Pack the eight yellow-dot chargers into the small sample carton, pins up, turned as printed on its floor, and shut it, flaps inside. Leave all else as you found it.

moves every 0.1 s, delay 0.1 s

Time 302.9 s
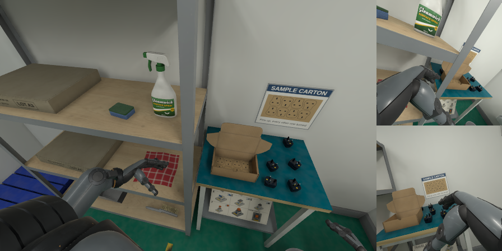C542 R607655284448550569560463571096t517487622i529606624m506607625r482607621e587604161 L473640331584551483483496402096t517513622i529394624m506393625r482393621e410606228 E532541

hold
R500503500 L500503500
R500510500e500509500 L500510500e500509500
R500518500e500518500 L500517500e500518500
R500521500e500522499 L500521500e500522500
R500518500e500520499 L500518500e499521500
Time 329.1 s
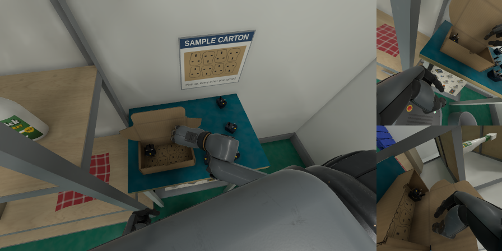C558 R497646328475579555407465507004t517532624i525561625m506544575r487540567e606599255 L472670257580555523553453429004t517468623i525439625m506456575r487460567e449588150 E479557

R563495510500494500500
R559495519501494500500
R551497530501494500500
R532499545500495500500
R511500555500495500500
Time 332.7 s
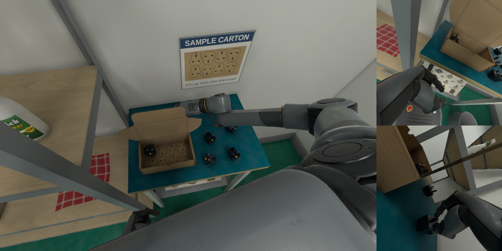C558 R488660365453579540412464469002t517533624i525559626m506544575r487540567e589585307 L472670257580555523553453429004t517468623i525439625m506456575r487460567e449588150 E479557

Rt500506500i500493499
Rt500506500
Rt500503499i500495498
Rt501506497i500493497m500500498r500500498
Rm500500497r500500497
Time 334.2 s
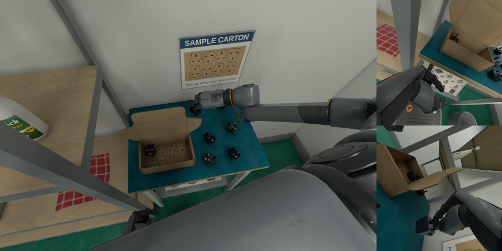C558 R517639363457577546410464477000t516537624i524551625m506544567r487541560e612564291 L472670257580555523553453429004t517468623i525439625m506456575r487460567e448588150 E479557

R547484483502505501500
R539487479502505500500e513461475 Le502500500
R532490478501505500500e506460482
R522493481
R513496485500502500500
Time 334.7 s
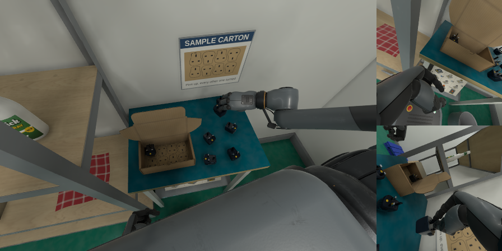C558 R539632353461576552408463484000t516537624i524551625m506544567r487541560e618544279 L472670257580555523553453429004t517468623i525439625m506456575r487460567e449588150 E479557

R509497486500502500500
R508498485501502501500e500484492
R507498485501502501500
R509497485500502500500
R509497485500502500500
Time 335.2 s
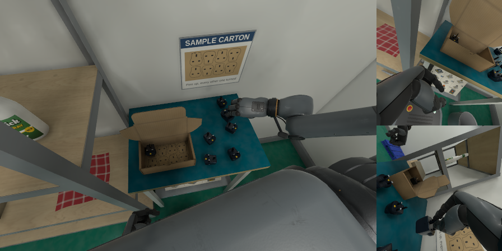C558 R544630345462575554408463487000t516537624i524551625m506544567r487541560e619538273 L472670257580555523553453429004t517468623i525439625m506456575r487460567e449588150 E479557

R503498476501504500500e512516459
R492498461502507501500e513528438
R476500460502508501500e508543437
R458503472502507501500e500554455
R447506485501506501500t503508498i499494498r500500499e492564473
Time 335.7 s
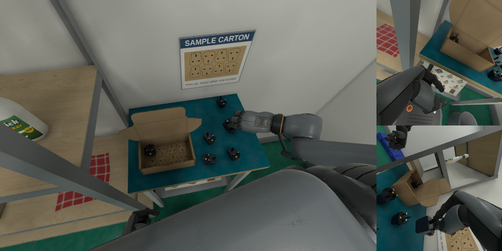C558 R539630330467574559408462496000t516537624i524551625m506544567r487541560e623556247 L472670257580555523553453429004t517468623i525439625m506456575r487460567e449588150 E479557

R444508491501505500500
R444509493501504500500
R445508491500504501500
R445508490500504501500
R445510490501505501500
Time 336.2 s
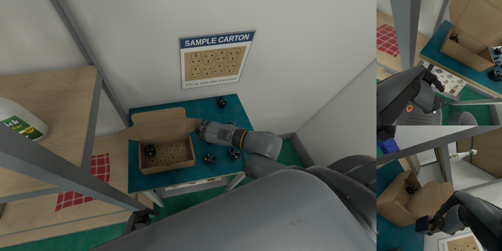C558 R509634324472572563408461504000t517537624i524552625m506544567r487541559e607594235 L472670257580555523553453429004t517468623i525439625m506456575r487460567e449588150 E479557

R444510491501505501500
R444510492500505501500
R444510492500504501500
R446509491500504500500
R460506493501503500500
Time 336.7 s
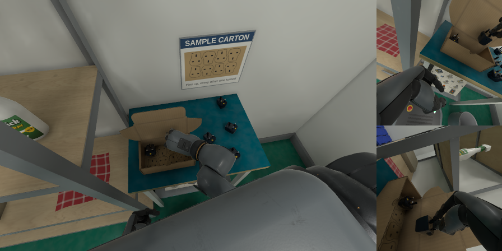C558 R482639320477571566409460511000t517537624i524552625m506544567r487541559e579613226 L472670257580555523553453429004t517468623i525439625m506456575r487460567e449588150 E479557

R480502497
hold
hold
hold
hold
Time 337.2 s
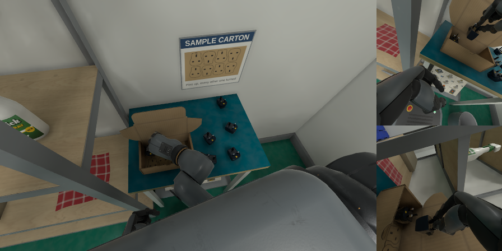C558 R471640318478570568409460513000t517537624i524552625m506544567r487541559e565615222 L472670257580555523553453429004t517468623i525439625m506456575r487460567e449588150 E479557

R499500499
hold
hold
R500509501
R498523503500501500500
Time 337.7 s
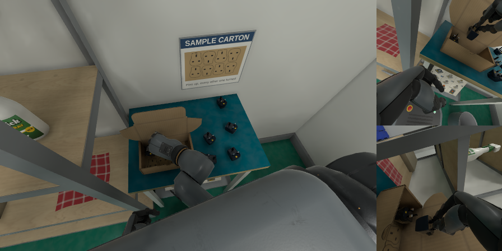C558 R471640318478570568409460512000t517537624i524552625m506544567r487541559e565615222 L472670257580555523553453429004t517468623i525439625m506456575r487460567e449588150 E479557

R497531504
R498532504
R499528503
R500522503
R500515503
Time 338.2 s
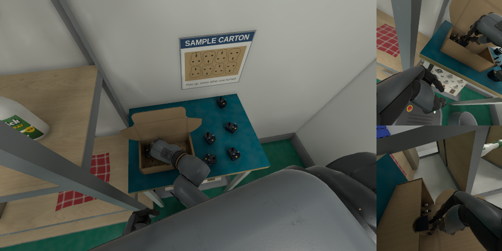C558 R470655320479570568409460513000t517537624i524552625m506544567r487541559e562616222 L472670257580555523553453429004t517468623i525439625m506456575r487460567e449588150 E479557

R500511502
R500506501
hold
hold
Rt502506498i500496498
